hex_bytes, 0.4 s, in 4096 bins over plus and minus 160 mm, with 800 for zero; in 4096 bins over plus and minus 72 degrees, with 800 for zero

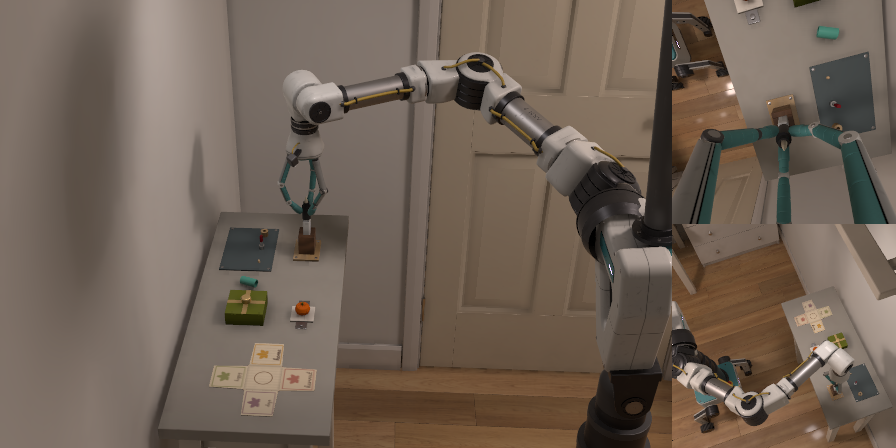R -70 1180 1831, 0 100 0, -67 0 74, 15, tips 0 -14 198, 12 7 199, -12 7 199. Base. Camera 1301, 0 56 83, 100 0 0

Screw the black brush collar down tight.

8088008087FE7FED10FFC800800800800800800800800800800800800
